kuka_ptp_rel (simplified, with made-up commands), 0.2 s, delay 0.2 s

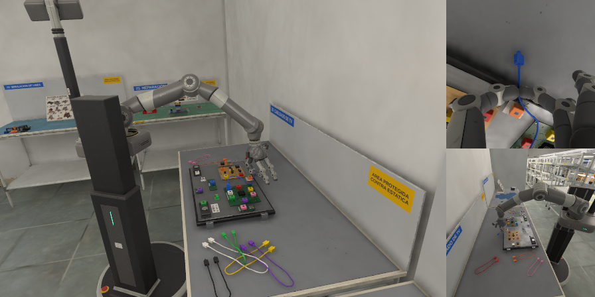R joints 54 67 -32 70 20 58 14, 254 -664 48, -3 -6 -100, -52 -85 7, 0, tips 0 -15 158, 30 102 173, 0 6 162, -30 102 173. Torso joints 881. Base. Camera -1065 -987 739, 87 34 -36, 34 -94 -6

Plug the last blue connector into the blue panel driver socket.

GRIP(3.7)
SET_thumb({thumb_x 0.0, thumb_y -11.3, thumb_z 4.1})
SET_index({index_x 0.0, index_y 10.2, index_z -6.5})
SET_middle({middle_x 0.0, middle_y 15.9, middle_z 4.9})
SET_ring({ring_x 0.0, ring_y 10.2, ring_z -6.5})
